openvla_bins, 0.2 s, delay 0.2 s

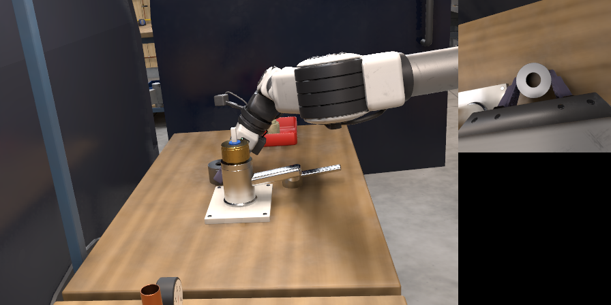R -16 41 1142, -51 79 34, 10 -34 93, 57. Base. Camera 431, -10 -94 -33

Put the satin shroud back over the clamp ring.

125 100 118 128 128 128 99 128 128 128
